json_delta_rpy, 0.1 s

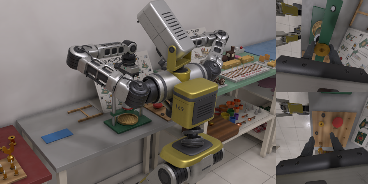R 262 -185 193, 0 0 -100, 97 26 0, 46. L 323 58 212, 0 0 -100, 100 -1 0, 40. Base. Camera -841 935 854, 71 -57 -42, -62 -79 3

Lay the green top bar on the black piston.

{"left": {"position": {"x": 0.1, "y": 0.0, "z": -2.4}, "grip": 0.27}}
